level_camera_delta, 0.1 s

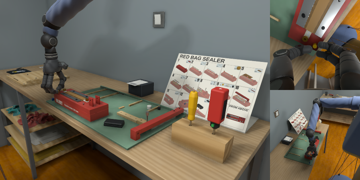R -418 333 1020, 0 100 4, -32 4 -95, 13, tips 0 -20 159, 15 17 160, -15 14 159. Camera 406, 0 30 95, 100 0 0

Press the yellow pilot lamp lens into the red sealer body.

R500500500500500500504t500499500i500502500m500504501
